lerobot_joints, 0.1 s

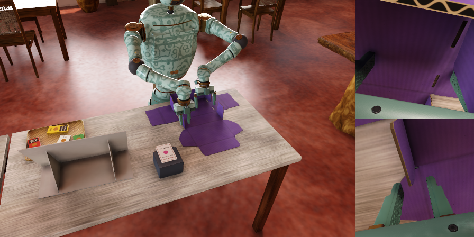R joints 87 18 -91 63 102 -88 74, 622 -124 58, 14 1 -99, 2 100 2, 34. L joints 97 23 -120 108 76 -73 115, 470 86 17, 31 -2 -95, 8 100 0, 109. Torso joints 287. Base. Camera 1662 -607 1020, -71 30 -63, 38 92 1
{"right_j1.pos": 86.5, "right_j2.pos": 18.1, "right_j3.pos": -90.8, "right_j4.pos": 63.2, "right_j5.pos": 101.7, "right_j6.pos": -88.4, "right_j7.pos": 74.4, "right_grip.pos": 31, "left_j1.pos": 96.6, "left_j2.pos": 23.2, "left_j3.pos": -119.6, "left_j4.pos": 108.5, "left_j5.pos": 76.5, "left_j6.pos": -73.0, "left_j7.pos": 114.8, "left_grip.pos": 99, "t1.pos": 287.2, "forward.pos": 0.0, "left.pos": 0.0, "turn_left.pos": 0.0}

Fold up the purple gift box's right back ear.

{"right_j1.pos": 86.3, "right_j2.pos": 18.2, "right_j3.pos": -90.8, "right_j4.pos": 63.5, "right_j5.pos": 99.0, "right_j6.pos": -86.3, "right_j7.pos": 74.2, "right_grip.pos": 31, "left_j1.pos": 96.1, "left_j2.pos": 22.8, "left_j3.pos": -119.9, "left_j4.pos": 108.0, "left_j5.pos": 75.8, "left_j6.pos": -73.0, "left_j7.pos": 115.4, "left_grip.pos": 100, "t1.pos": 286.9, "forward.pos": 0.0, "left.pos": 0.1, "turn_left.pos": 0.0}
